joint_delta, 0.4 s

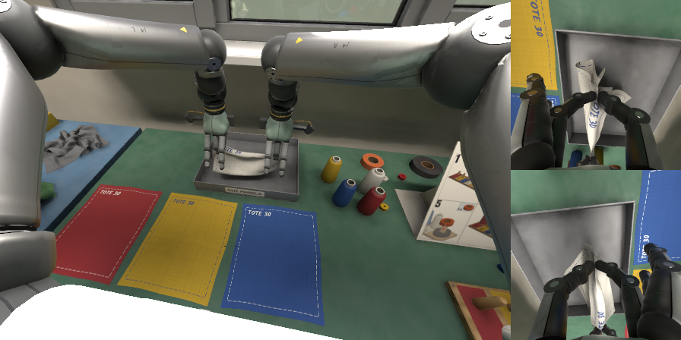R joints 115 -2 -118 70 -72 33 -18, 590 18 941, 0 -1 -100, -100 1 0, 0, tips 0 -11 145, 23 77 145, 0 6 147, -23 77 145. L joints 120 27 -124 88 -73 27 -33, 590 207 938, -2 1 -100, 100 1 -2, 0, tips 0 12 144, 23 -85 143, 0 -6 144, -23 -78 145. Torso joints 648. Base. Camera 133 14 1372, 65 11 -75, 16 -99 0

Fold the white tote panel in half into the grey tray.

R504531501531501489497500t500524487i500500500m500464476r500500500 L493481514498499499521500t500480490i500495497m500528482r500500500 B501518500
